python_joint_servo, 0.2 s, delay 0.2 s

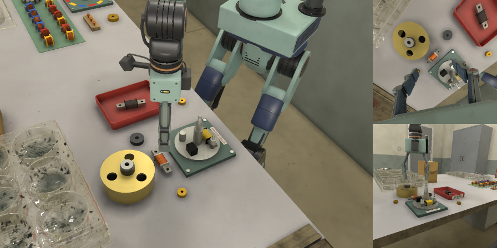R joints 20 51 48 79 -39 68 -95, 605 78 128, -1 0 -100, -80 -60 1, 98. Torso joints 319. Base. Camera 1084 451 755, -59 -39 -71, -59 80 5
arm.servo_j([0.357, 0.895, 0.840, 1.380, -0.681, 1.180, -1.659])
arm.gripper.move(0.098)
torso.move(0.319)
base.move(0.000, 0.000, 0.000)

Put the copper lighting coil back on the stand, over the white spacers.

arm.servo_j([0.385, 1.030, 0.881, 1.401, -0.841, 1.103, -2.078])
